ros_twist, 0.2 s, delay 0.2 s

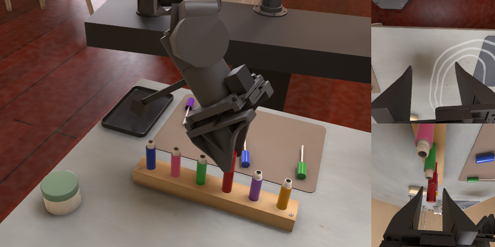R 576 -37 87, 19 61 -77, -95 31 1, 34. L 397 300 103, 0 4 -100, 3 100 4, 75. Camera 1019 -23 471, -79 -14 -60, -20 98 4

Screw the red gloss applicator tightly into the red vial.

right_twist: {linear: {x: 0.016, y: -0.002, z: 0.011}, angular: {x: -0.01, y: -0.06, z: -0.03}}
right_gripper: {position: 0.013}
left_twist: {linear: {x: 0.000, y: 0.000, z: 0.000}, angular: {x: 0.00, y: 0.00, z: 0.00}}
left_gripper: {position: 0.075}
